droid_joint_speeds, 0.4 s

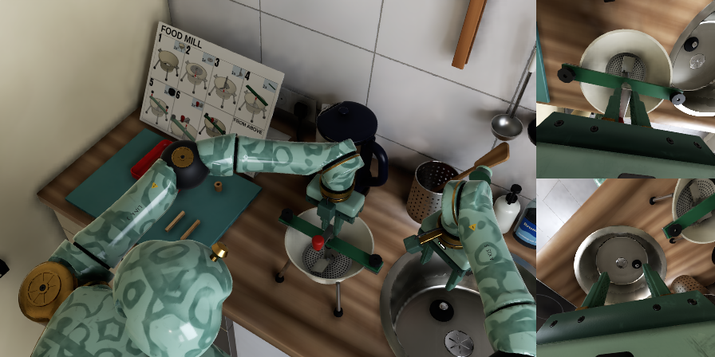R joints 125 43 -110 86 -106 111 27, 520 -268 243, 0 1 -100, 39 92 1, 58. L joints 113 -2 -107 58 -98 102 25, 537 -28 183, 0 0 -100, 0 -100 0, 17. Torso joints 350. Base. Camera -131 -329 1186, 53 37 -76, 56 -83 -1

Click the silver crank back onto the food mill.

[0.00, 0.00, 0.00, -0.01, 0.00, 0.00, -0.01, 0.47, -0.04, -0.01, -0.01, -0.01, -0.01, -0.03, 0.01, 1.00, 0.000, 0.000, 0.000, 0.000]
